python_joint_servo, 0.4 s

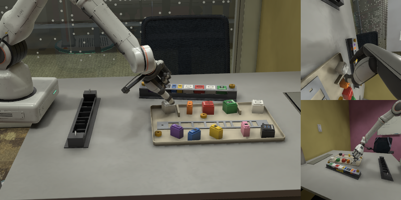R joints 13 32 105 43 72 160, 654 55 70, 56 24 -79, -38 92 0, 32, tips 21 30 177, 22 104 178, 9 62 106, -14 57 94, -30 56 85. Torso joints 443. Base. Camera 717 -1455 741, -8 91 -41, 100 8 -2
arm.servo_j([0.235, 0.556, 1.830, 0.747, 1.251, 2.787])
arm.gripper.move(0.032)
arm.move_thumb(0.021, 0.030, 0.177)
arm.move_index(0.022, 0.104, 0.178)
arm.move_middle(0.009, 0.062, 0.106)
arm.move_ring(-0.014, 0.057, 0.094)
arm.move_little(-0.030, 0.056, 0.085)
torso.move(0.443)
base.move(0.000, 0.000, 0.000)

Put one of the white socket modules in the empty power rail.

arm.servo_j([0.233, 0.596, 1.834, 0.780, 1.214, 2.765])
arm.move_ring(-0.015, 0.057, 0.094)
arm.move_little(-0.030, 0.055, 0.085)
